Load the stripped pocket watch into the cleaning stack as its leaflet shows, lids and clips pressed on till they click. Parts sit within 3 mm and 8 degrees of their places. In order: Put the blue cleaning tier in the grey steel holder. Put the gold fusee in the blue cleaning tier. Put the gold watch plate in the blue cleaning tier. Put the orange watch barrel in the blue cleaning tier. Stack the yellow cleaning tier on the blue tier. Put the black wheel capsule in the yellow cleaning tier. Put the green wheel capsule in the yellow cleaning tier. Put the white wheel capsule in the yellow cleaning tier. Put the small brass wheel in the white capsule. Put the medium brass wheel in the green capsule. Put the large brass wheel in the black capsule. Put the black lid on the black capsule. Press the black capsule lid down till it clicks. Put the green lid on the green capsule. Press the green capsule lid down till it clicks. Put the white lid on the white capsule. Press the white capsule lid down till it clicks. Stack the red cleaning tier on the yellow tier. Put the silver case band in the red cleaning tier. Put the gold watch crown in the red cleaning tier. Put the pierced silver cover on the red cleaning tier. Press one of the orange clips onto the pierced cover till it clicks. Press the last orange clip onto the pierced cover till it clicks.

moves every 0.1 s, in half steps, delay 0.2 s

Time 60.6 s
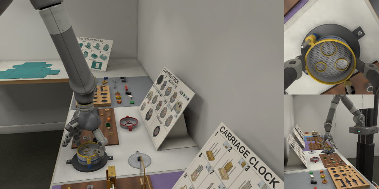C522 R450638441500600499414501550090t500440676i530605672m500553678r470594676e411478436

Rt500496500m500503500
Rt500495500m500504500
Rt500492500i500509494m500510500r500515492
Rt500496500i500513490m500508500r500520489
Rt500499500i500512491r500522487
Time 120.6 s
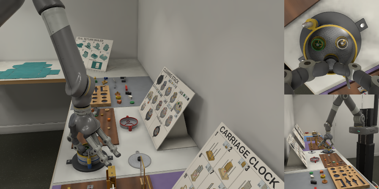C522 R449638435500600500591500458004t500484658i530622659m500511659r470620661e405484461

R500512500m500502501r500505496
R500512500
R500514500t500501501r500503497
R500516500m500503502
R500516500t500499502m500502502
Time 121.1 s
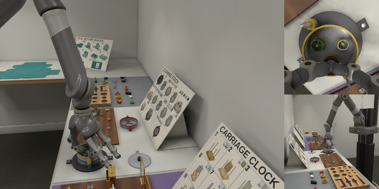C522 R449639435500600500591500458002t500485657i530625657m500511658r470623658e407485461

Rt500501500i500498501m500499500r500498501
Rt500502500i500494505m500496499r500493506
Ri500493506r500492506
Ri500492506r500492506
R497512500m500498500r500494504
R497492500500498503500t500497501i500498501m500502501r500500501
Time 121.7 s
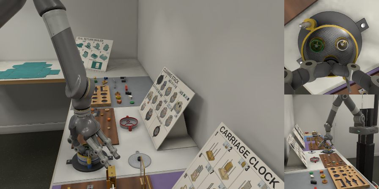C522 R449640435501600500591499458000t500487656i530619662m500509657r470617663e407485461

R496468507500494503500t500490503i500506495m500510502r500506496
R496450539500482500500t500486502i500509493m500515503r500510492
R491448573500470500500t500488502i500508494m500514502
R490470602499464502500i500505496r500505496
R490494614499462502500t500496500r500505496
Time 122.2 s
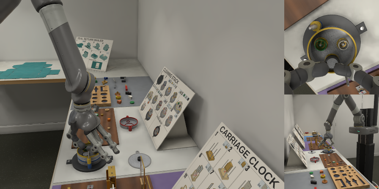C522 R448632440501600501594499467018t500478658i530621660m500519660r470619662e397479463

R490506617500460500500r500505496
R487506617500462500500r500502498e467514545
R487506617502462501500e468518547
R487506617502462501500e472520539
R488506616500462500500
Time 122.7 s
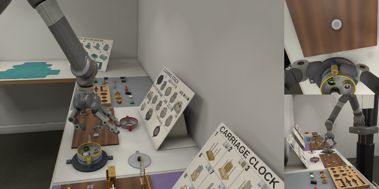C522 R445630472500600500600500503029t500473658i530624657m500525660r470624657e387482475

R488504616501462498500
R487504617503462500500
R489504619502462501500
R488506616500462500500
R488506616501462498500
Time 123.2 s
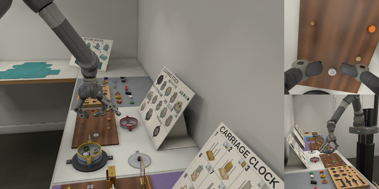C522 R442632504500600500592500539029t500472658i530624657m500525660r470625657e381489485

R488514610503462500500e492542538
R490522599503464500500e497548537
R494534563501476498500e506542526
R498540524501490498500
R500526503503498500500
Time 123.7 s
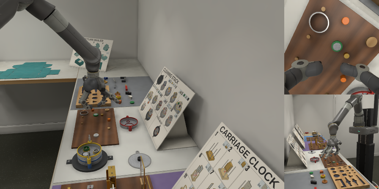C522 R439636534500600500573501569029t500472658i530624657m500525660r470625657e379500495

R501508498
hold
hold
hold
hold
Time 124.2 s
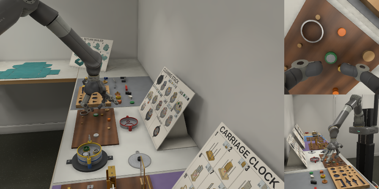C522 R439641535500600500571500570029t500472658i530624657m500525660r470625657e381502496

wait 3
R501518498
R500534497
R498536499
R499526502
R500514500
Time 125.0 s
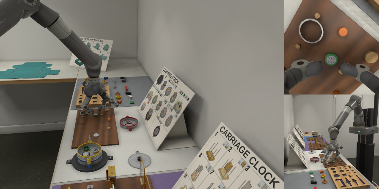C522 R439645535500600500571500570029t500472658i530624657m500525660r470625657e382506497

hold
hold
hold
Rt500506500m500495500
hold
Rm500495500
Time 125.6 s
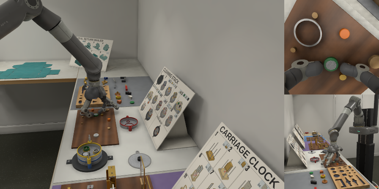C522 R439648535500600500571500570029t500472658i530624657m500525660r470625657e383507497

Rt500503500m500495500
Rt500498500m500499500
R500500500t500500499i500498502m500496498r500497502
Rt500501498i500493506m500494497r500493506
Rm500495497r500493506
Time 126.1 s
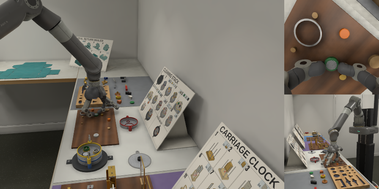C522 R439648535500600500571500570020t500476658i530624657m500520660r470624658e383507497

R500490500t500504499i500492506m500494498r500492506
R500470500i500492506r500492506
R502450486t500504498i500492506r500492506
R502434460t500504498i500492505r500492505
R507440430500498500500i500492505r500492505
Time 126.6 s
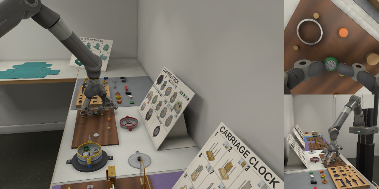C522 R439642534500600501571500570020t500476658i530613666m500519660r470613667e382502495

R509460406i500492505r500492505
R511478391499498502500i500492505r500492505e512452455
R511484388i500492505r500492504
R511484388
R511482388
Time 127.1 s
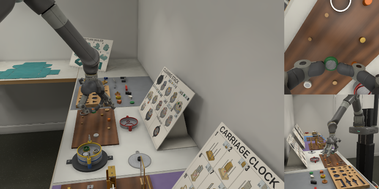C522 R441632508500600501570499571020t500476658i530601674m500519660r470601674e383486482

R511484388497498500500i500499500r500496501
R511484388
R511484388499498502500
R511484388i500498500
R509484390
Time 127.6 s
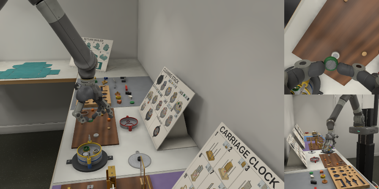C522 R444627477500600501569499572020t500476658i530598675m500519660r470594676e389476465

R511484391i500497501e513480451
R510500398497498500500
R508530413
R505548441
R501550474
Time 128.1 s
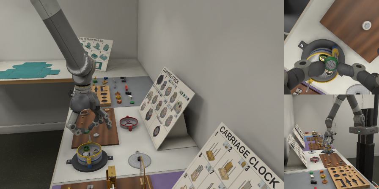C522 R447627449500600500568500573020t500476658i530595676m500519660r470594676e397473452

R500536494500500500500
hold
R500502500
hold
hold
